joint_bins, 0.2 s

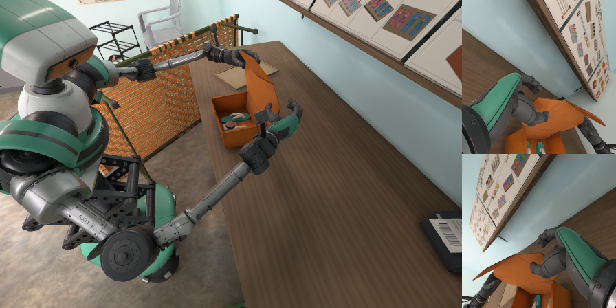R joints 74 45 -47 84 112 -24 42, 721 -115 994, 15 99 -6, 99 -15 1, 46, tips 15 22 124, 24 83 125, 6 82 125, -10 40 65, -21 39 59. L joints 68 49 -37 78 124 -33 29, 722 202 985, 16 -99 -4, -99 -17 1, 50, tips 15 -15 124, 23 -79 125, 7 -80 125, -10 -40 66, -21 -39 59. Torso joints 123. Base. Camera 477 -595 1369, 12 65 -75, 97 -23 -4

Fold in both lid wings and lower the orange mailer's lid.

128 128 128 128 129 128 127 133 128 128 128 128 126 128 128 127 128 128 128 128 128 128 128 127 128 128 128 128 128 128 134 128 128 128 128 128 128 128 128 128 128 128 128 128 128 128 129 128 128 128
